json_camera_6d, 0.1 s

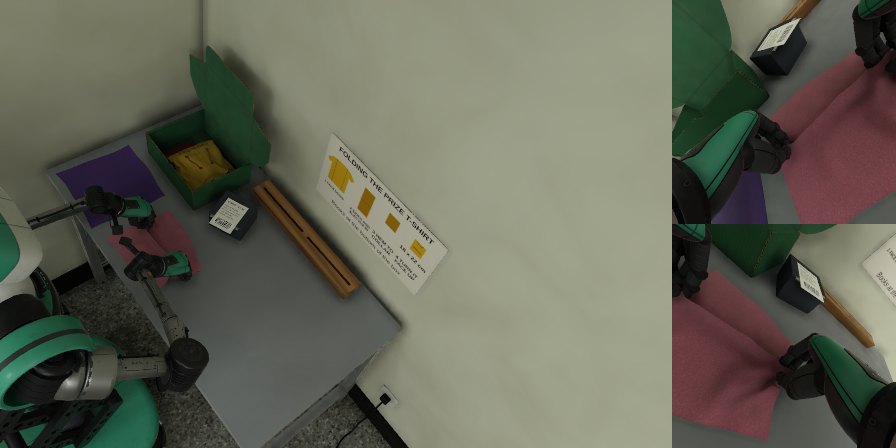R -491 149 1634, -18 52 83, 71 -52 48, 0, tips 16 45 122, 22 58 125, 4 55 124, -13 52 122, -28 54 109. L -610 8 1695, -19 52 83, -84 36 -42, 0, tips 16 -48 121, 21 -59 126, 4 -56 124, -13 -53 122, -27 -54 109. Base. Camera 1534, 19 -53 -82
{"right": {"position": [-0.491, 0.149, 1.634], "rotation": [-0.681, -0.677, 0.278, 0.710, -0.518, 0.476], "gripper": 0.000, "thumb": [0.016, 0.045, 0.122], "index": [0.022, 0.058, 0.125], "middle": [0.004, 0.055, 0.124], "ring": [-0.013, 0.052, 0.122], "little": [-0.028, 0.054, 0.109]}, "left": {"position": [-0.610, 0.008, 1.695], "rotation": [0.513, 0.776, -0.366, -0.837, 0.357, -0.415], "gripper": 0.000, "thumb": [0.016, -0.048, 0.121], "index": [0.021, -0.059, 0.126], "middle": [0.004, -0.056, 0.124], "ring": [-0.013, -0.053, 0.122], "little": [-0.027, -0.054, 0.109]}, "base": [0.000, 0.000, 0.000]}

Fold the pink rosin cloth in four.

{"right": {"position": [-0.487, 0.147, 1.630], "rotation": [-0.681, -0.677, 0.279, 0.710, -0.518, 0.477], "gripper": 0.000, "thumb": [0.019, 0.069, 0.109], "index": [0.020, 0.041, 0.118], "middle": [0.005, 0.047, 0.121], "ring": [-0.013, 0.051, 0.122], "little": [-0.028, 0.053, 0.109]}, "left": {"position": [-0.608, 0.001, 1.686], "rotation": [0.520, 0.773, -0.364, -0.832, 0.362, -0.420], "gripper": 0.000, "thumb": [0.019, -0.070, 0.109], "index": [0.020, -0.039, 0.118], "middle": [0.005, -0.050, 0.122], "ring": [-0.013, -0.053, 0.122], "little": [-0.027, -0.054, 0.109]}, "base": [0.000, 0.000, 0.000]}
